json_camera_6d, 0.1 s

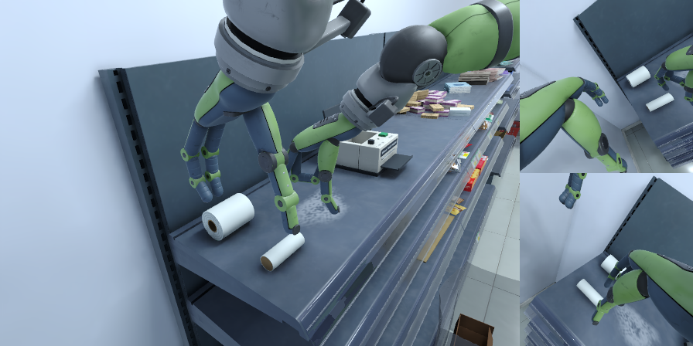R 91 47 491, 1 91 42, -91 -16 37, 34, tips 16 6 146, 15 75 144, 6 35 78. L -15 34 323, 10 90 42, 73 22 -65, 108, tips 15 21 143, 23 -102 144, 6 -103 144. Camera 384, -10 -91 -41
{"right": {"position": [0.091, 0.047, 0.491], "rotation": [-0.406, 0.389, -0.827, -0.914, -0.164, 0.371], "gripper": 0.034, "thumb": [0.016, 0.006, 0.146], "index": [0.015, 0.075, 0.144], "middle": [0.006, 0.035, 0.078]}, "left": {"position": [-0.015, 0.034, 0.323], "rotation": [0.677, -0.367, 0.638, 0.730, 0.220, -0.648], "gripper": 0.108, "thumb": [0.015, 0.021, 0.143], "index": [0.023, -0.102, 0.144], "middle": [0.006, -0.103, 0.144]}}

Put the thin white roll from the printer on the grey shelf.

{"right": {"position": [0.114, 0.025, 0.472], "rotation": [-0.405, 0.392, -0.826, -0.914, -0.159, 0.373], "gripper": 0.033, "thumb": [0.015, 0.007, 0.146], "index": [0.015, 0.075, 0.144], "middle": [0.006, 0.034, 0.080]}, "left": {"position": [-0.016, 0.034, 0.323], "rotation": [0.677, -0.366, 0.639, 0.730, 0.220, -0.647], "gripper": 0.109, "thumb": [0.016, 0.021, 0.143], "index": [0.023, -0.102, 0.144], "middle": [0.006, -0.103, 0.144]}}
